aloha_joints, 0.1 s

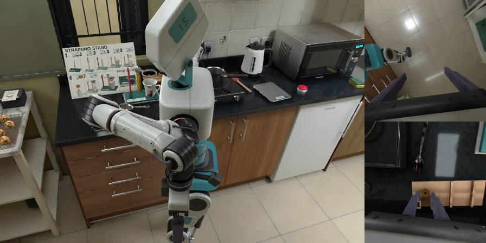R joints 79 107 -91 51 -80 83 -159, 129 -802 945, 0 0 -100, 97 22 0, 37. L joints 125 14 55 118 49 93 36, 55 520 1172, 0 0 -100, 0 100 0, 128. Torso joints 397. Base. Camera 55 937 1850, 0 -79 -62, -100 -2 3
[2.176, 0.244, 0.959, 2.058, 0.854, 1.630, 0.631, 1.00, 1.374, 1.864, -1.581, 0.892, -1.404, 1.456, -2.778, 0.29, 0.397, 0.000, 0.000, 0.000]

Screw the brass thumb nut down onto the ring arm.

[2.176, 0.244, 0.959, 2.058, 0.854, 1.630, 0.631, 1.00, 1.379, 1.860, -1.644, 0.896, -1.368, 1.408, -2.779, 0.29, 0.397, 0.000, 0.000, 0.000]
